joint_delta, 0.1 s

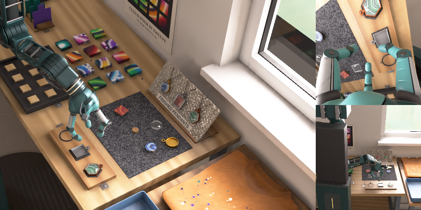R joints 75 -14 118 24 -58 144, 201 -301 70, 8 -19 -98, -69 69 -19, 59, tips 0 -38 152, 32 19 152, -33 19 153. Torso joints 759. Base. Camera -185 -1383 1300, 36 62 -69, 90 -44 7

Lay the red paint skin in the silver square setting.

R374452512519597493501t500501500i500500500m500500500 B500500500
